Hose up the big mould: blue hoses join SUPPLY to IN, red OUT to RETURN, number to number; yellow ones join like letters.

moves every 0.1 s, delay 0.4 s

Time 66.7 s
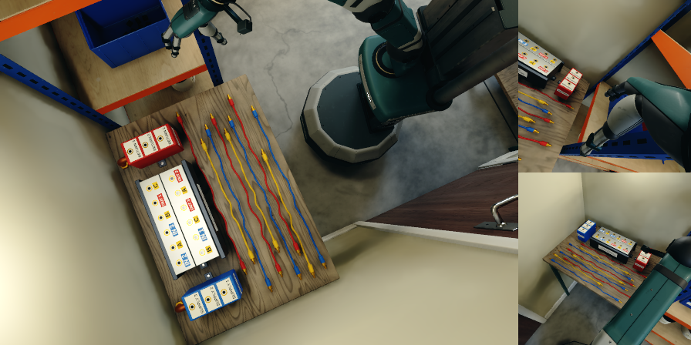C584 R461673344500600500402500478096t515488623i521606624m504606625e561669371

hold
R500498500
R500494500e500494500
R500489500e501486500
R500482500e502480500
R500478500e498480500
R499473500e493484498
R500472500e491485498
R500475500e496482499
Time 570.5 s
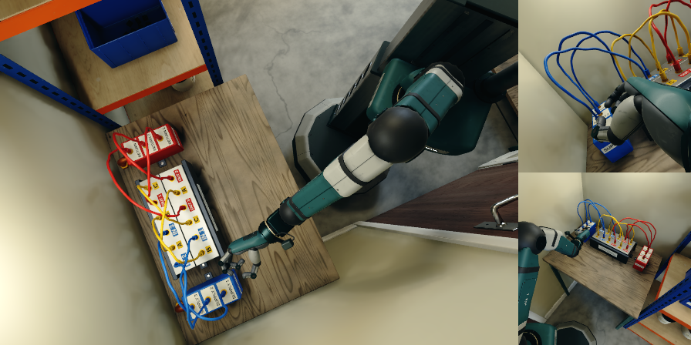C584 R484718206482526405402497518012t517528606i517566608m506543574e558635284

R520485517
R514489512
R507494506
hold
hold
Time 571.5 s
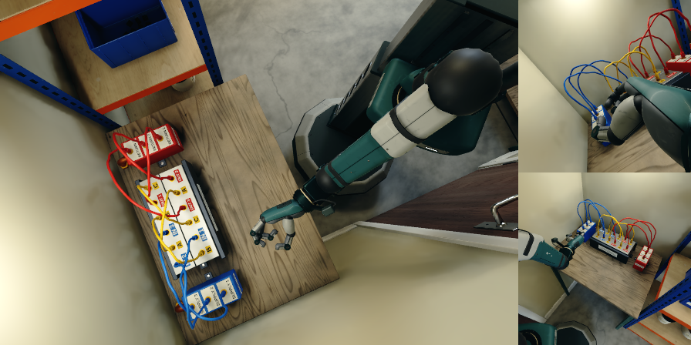C584 R504703225481526405402497519012t517528606i517566608m506543574e574617298

hold
hold
hold
hold
hold
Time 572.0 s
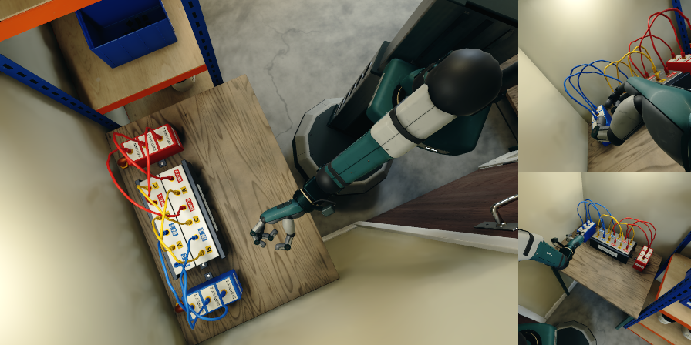C584 R504703225481526405402497519012t517528606i517566608m506543574e574617298

hold
hold
hold
hold
hold
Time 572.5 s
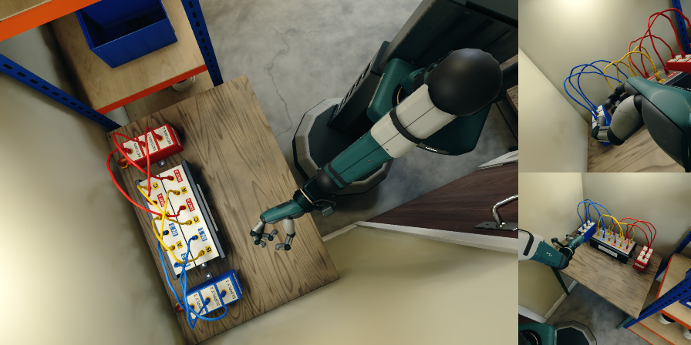C584 R504703225481526405402497519012t517528606i517566608m506543574e574617298

done
